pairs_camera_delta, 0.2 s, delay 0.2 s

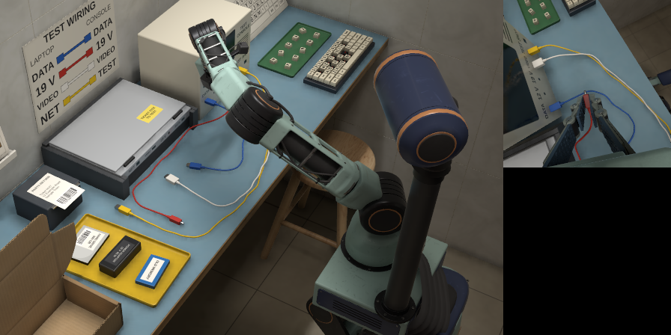R -54 -169 2122, 20 51 84, 76 46 -46, 12. Base. Camera 1412, 4 -74 -68

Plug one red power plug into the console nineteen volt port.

position x=+13 y=-21 z=+11 rotation rx=+0.9 ry=-19.4 rz=-17.8 grip=-12 | base forward=+0 left=+0 turn_left=+0.0
